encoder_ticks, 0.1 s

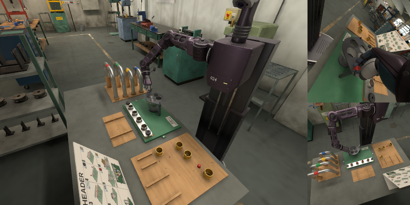R joints 79 108 -125 86 146 -56 -121, 180 -483 140, -1 0 -100, 45 89 0, 9, tips 13 27 104, 20 47 105, 6 50 106, -8 36 47, -18 35 43. Torso joints 761. Base. Camera 785 266 741, -53 -60 -60, -76 65 1
2944,3275,623,3023,3709,1414,669,9,13,27,104,20,47,105,6,50,106,-8,36,47,-18,35,43,761,0,0,2048

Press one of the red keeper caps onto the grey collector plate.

2944,3275,624,3022,3708,1412,670,0,12,41,99,19,42,103,5,40,101,-8,36,48,-18,34,43,761,0,0,2048
